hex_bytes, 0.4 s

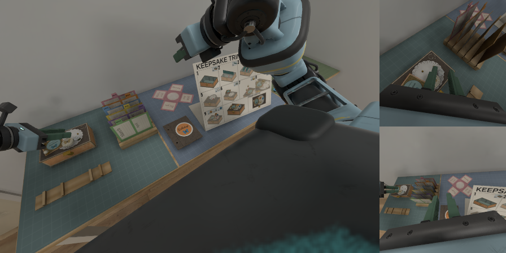R -22 178 382, -55 64 54, 70 1 71, 20. L -468 416 284, 30 73 61, 90 0 -44, 27. Base. Head -34 53. Camera 534, 0 80 61, 100 0 0

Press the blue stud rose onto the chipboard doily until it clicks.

74DB798038C579A733C11800800800800800800C1F800800800800800
